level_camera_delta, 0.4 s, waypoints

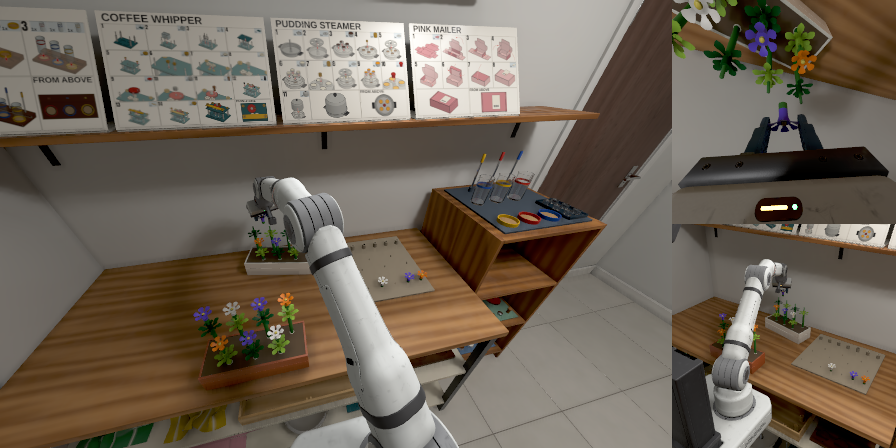R -305 490 778, -35 80 50, -81 1 -58, 38. Base. Camera 765, 0 56 83, 100 0 0

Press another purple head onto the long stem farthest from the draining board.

R442516520501509501462 B500500500
